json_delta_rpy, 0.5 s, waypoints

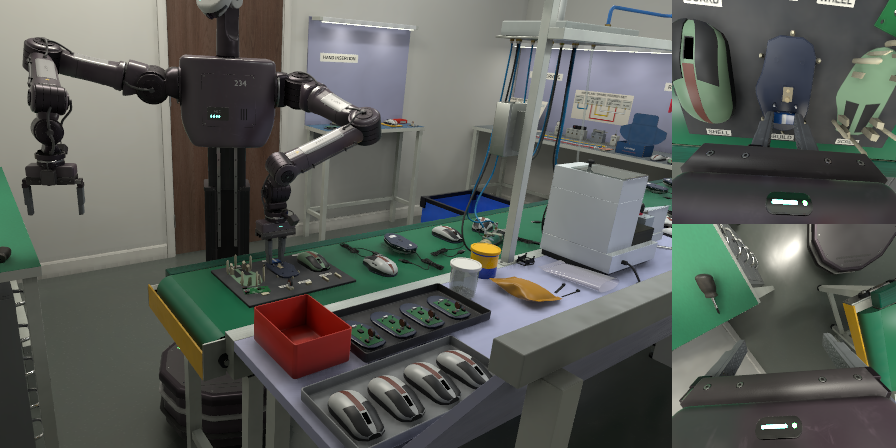R 373 -456 192, 0 0 -100, 0 100 0, 110. L 360 122 32, 0 0 -100, 37 -93 0, 29. Base. Camera 1830 -71 642, -92 23 -32, 23 97 6

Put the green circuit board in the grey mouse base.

{"right": {"position": {"x": 0.1, "y": -0.1, "z": -0.3}, "rotation": {"roll": -0.1, "pitch": -0.1, "yaw": 0.0}}, "left": {"position": {"x": -0.8, "y": -0.6, "z": 0.5}, "rotation": {"roll": -0.1, "pitch": -0.1, "yaw": 0.0}, "grip": 0.40}, "base": {"forward": -0.1, "left": 0.1, "turn_left": 0.0}}
